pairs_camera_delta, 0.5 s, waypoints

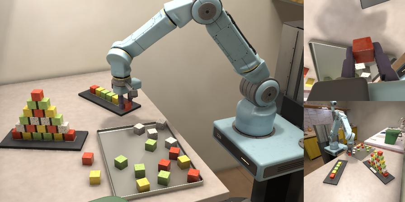R -108 16 1275, 0 89 45, 73 -30 61, 30. Base. Camera 1543, 0 -89 -45

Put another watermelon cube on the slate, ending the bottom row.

position x=-19 y=-43 z=+94 rotation rx=+0.1 ry=-3.1 rz=-1.6 grip=-1
